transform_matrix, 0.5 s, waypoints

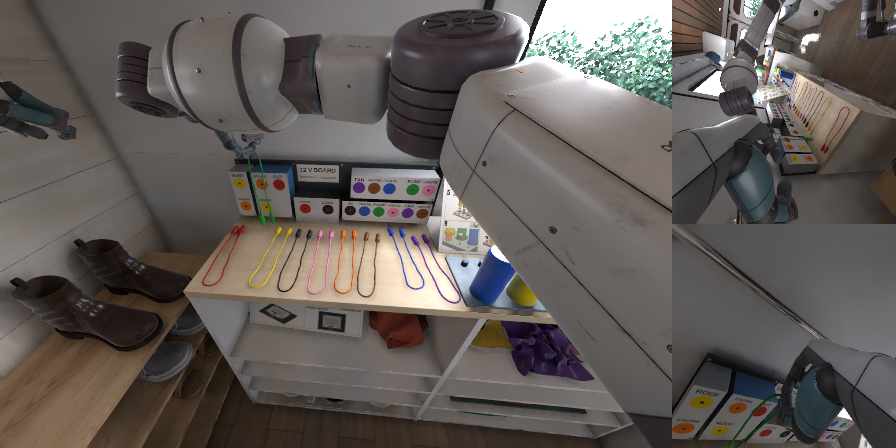R 864 219 261, 29 -23 -93, 82 -44 36, 0, tips 24 51 134, 28 67 135, 9 56 78. L 721 541 340, 65 -5 -76, 8 100 0, 17, tips 24 -32 134, 25 -84 135, 9 -54 92. Base. Head 0 35. Camera 264 0 453, 81 0 -58, 0 -100 0
right matrix: 0.489 0.824 0.285 0.864 0.870 -0.437 -0.229 0.219 -0.064 0.360 -0.931 0.261; gripper: 0.000; thumb: 0.024 0.051 0.134; index: 0.028 0.067 0.135; middle: 0.009 0.056 0.078
left matrix: -0.759 0.081 0.646 0.721 0.063 0.997 -0.051 0.541 -0.648 0.002 -0.762 0.340; gripper: 0.017; thumb: 0.024 -0.032 0.134; index: 0.025 -0.084 0.135; middle: 0.009 -0.054 0.092
base: 0.000 0.000 0.000
head: -0.002 0.619

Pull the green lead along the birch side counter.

right matrix: 0.489 0.822 0.292 0.863 0.870 -0.437 -0.228 0.219 -0.060 0.366 -0.929 0.274; thumb: 0.025 0.056 0.131; index: 0.028 0.063 0.133
left index: 0.026 -0.084 0.135; middle: 0.009 -0.054 0.093
